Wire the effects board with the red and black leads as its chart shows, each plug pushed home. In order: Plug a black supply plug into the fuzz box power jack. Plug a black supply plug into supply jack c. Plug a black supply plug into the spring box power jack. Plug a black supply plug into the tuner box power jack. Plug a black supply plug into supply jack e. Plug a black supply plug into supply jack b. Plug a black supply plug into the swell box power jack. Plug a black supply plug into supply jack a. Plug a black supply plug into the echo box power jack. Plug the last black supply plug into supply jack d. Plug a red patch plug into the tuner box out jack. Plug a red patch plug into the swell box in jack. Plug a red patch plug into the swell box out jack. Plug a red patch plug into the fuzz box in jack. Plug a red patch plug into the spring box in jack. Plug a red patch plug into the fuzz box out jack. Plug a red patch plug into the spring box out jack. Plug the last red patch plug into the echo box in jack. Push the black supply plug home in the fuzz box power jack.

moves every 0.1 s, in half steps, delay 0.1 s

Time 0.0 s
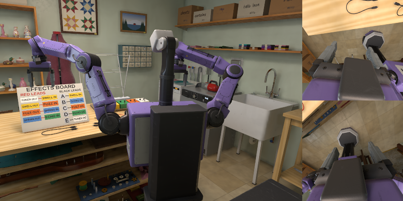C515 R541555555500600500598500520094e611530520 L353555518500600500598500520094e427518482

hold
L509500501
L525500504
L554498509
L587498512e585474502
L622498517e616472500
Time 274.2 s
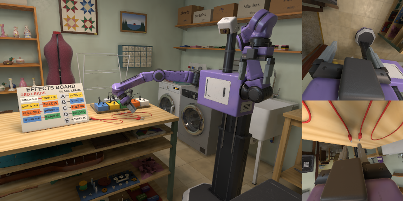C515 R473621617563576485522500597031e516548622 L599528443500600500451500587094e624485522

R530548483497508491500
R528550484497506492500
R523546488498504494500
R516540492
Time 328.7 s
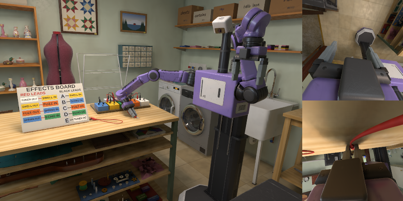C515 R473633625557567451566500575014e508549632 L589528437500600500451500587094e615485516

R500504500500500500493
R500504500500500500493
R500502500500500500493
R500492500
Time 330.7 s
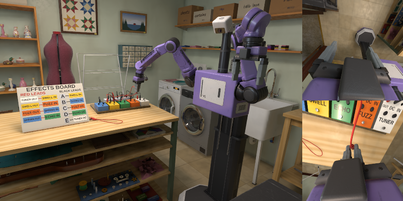C515 R473591667482597514563501577013e537494614 L589528437500600500451500587094e615485516

R488498631548548541500
R487504627546546535500
R488514618541542528500
R484526601533532520500
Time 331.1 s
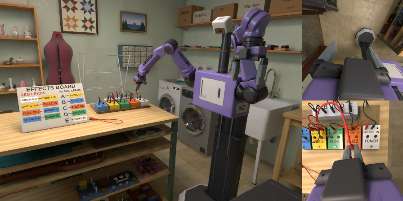C515 R471590689469584544581500558013e534497611 L589528437500600500451500587094e615485516

R483538584524522515500
R478546565
R479548550
R484540533503502501500
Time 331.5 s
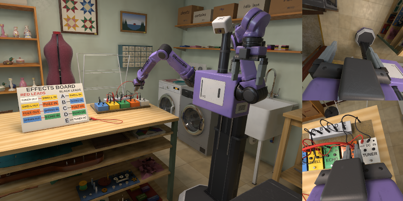C515 R468596703469575558588500548013e524506613 L589528437500600500451500587094e615485516

R488528521
hold
R497506503
hold
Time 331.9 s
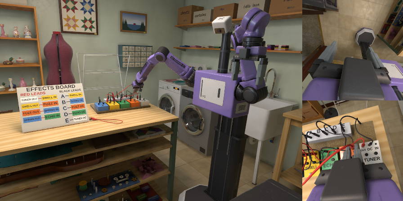C515 R466601706469574559588500547013e521510617 L589528437500600500451500587094e615485516

hold
hold
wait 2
R506506494
R511514490
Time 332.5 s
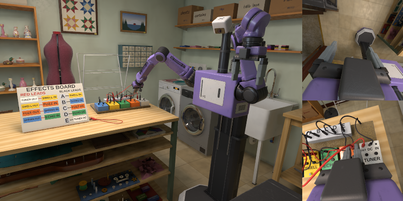C515 R466601706469574559588500547013e520510618 L589528437500600500451500587094e615485516

R511528490
R508538493
R501538502
R495528510
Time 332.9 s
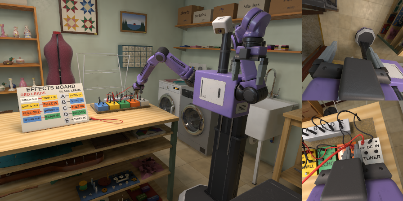C515 R468606705469574559588500547013e520511618 L589528437500600500451500587094e615485516

R489514517
R488506519
R489504517
R491506511
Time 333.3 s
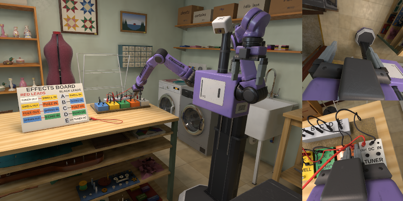C515 R466609708469575559588500547013e518514621 L589528437500600500451500587094e615485516

R496508508
R499510503
hold
hold
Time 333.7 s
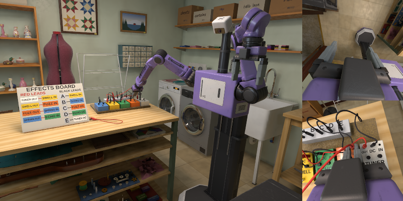C515 R465610709468574559588500547013e518515623 L589528437500600500451500587094e615485516

hold
R502500499
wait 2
R500510500
R500520500500502500500
R500526500500512500500
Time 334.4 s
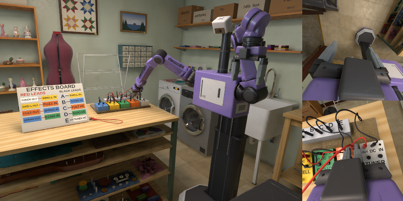C515 R465611709468574559588500547013e517516623 L589528437500600500451500587094e615485516

R500530500500520500500
R499530503499510498500
R499526503499492498500
R501526504497474499500
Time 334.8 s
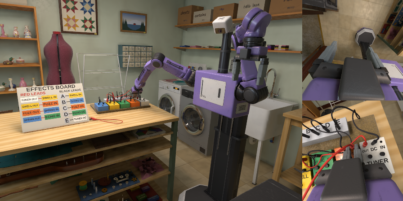C515 R465614709472574562591500540013e513522618 L589528437500600500451500587094e615485516

R501530504495466498500
R501532504494482496500
R499530503496502495500
R499522503499520496500
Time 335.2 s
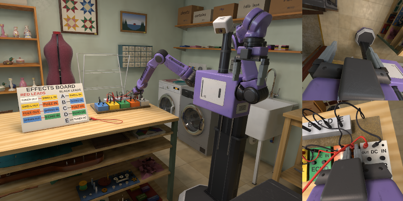C515 R465616709463573557584501554013e520515632 L590528437500600500451500587094e615485516

R500516500499524498500
R500506500497518499500
R500496500
R502492499
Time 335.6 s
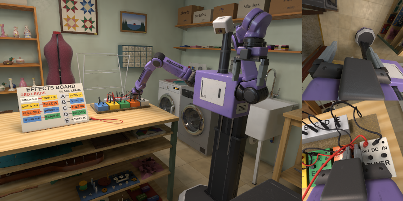C515 R465617709470573561590500544013e514521622 L589528437500600500451500587094e615485516

hold
hold
hold
hold
